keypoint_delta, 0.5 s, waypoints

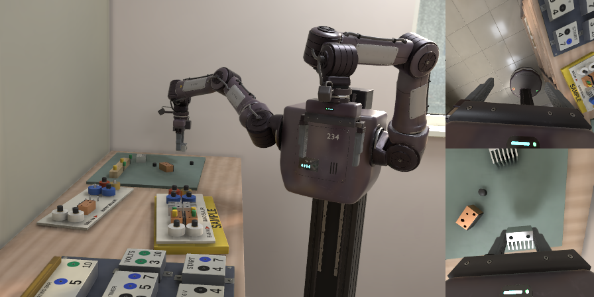R -165 470 2100, 0 100 0, 9 0 100, 51. L 245 242 1050, 0 100 0, -86 0 51, 110. Base. Camera 560, 1 22 98, 100 -5 0

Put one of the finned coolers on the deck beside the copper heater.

R429480323501500509502500490 L500500500 B500500500
